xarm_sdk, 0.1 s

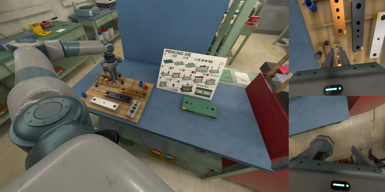R 439 -282 233, 0 0 -100, 0 -100 0, 128. L 451 662 84, 0 0 -100, -92 -38 0, 24. Base. Head 42 48. Camera 112 54 643, 49 44 -75, 67 -74 0
right.set_servo_cartesian([438.9, -281.6, 233.2, 180.0, 0.1, 0.0])
right.set_gripper_position(850)
left.set_servo_cartesian([450.7, 661.9, 84.0, 180.0, 0.0, -67.5])
left.set_gripper_position(156)
base.move(0.0, 0.0, 0.0)
head.move(42.1, 48.4)

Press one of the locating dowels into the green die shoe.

right.set_servo_cartesian([438.9, -281.5, 233.2, 180.0, 0.1, 0.0])
left.set_servo_cartesian([450.1, 661.5, 74.6, 180.0, 0.0, -67.5])
base.move(0.0, 0.1, 0.0)
